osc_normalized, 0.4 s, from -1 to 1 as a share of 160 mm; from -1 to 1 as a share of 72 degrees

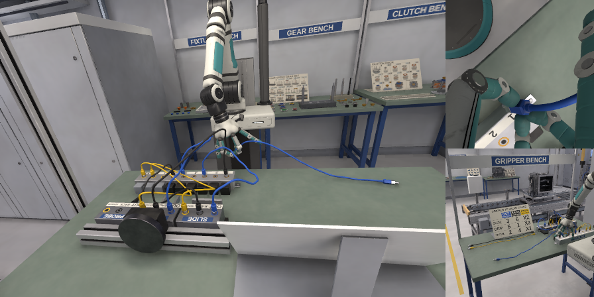R 398 30 108, 5 30 -95, 99 -11 1, 12, tips 0 -14 133, 100 -32 140, 7 12 130, -6 13 131, -89 -29 145. Base. Camera 1152 87 473, -90 -14 -41, -10 99 -11

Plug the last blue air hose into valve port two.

[0.204, -0.260, -0.019, 0.132, -0.032, -0.172, 0.99, 0.000, 0.000, 0.000, 0.000, 0.000, 0.000, 0.000, 0.000, 0.000, 0.000, 0.000, 0.000, 0.000, 0.000, 0.000, 0.000, 0.000, 0.000]
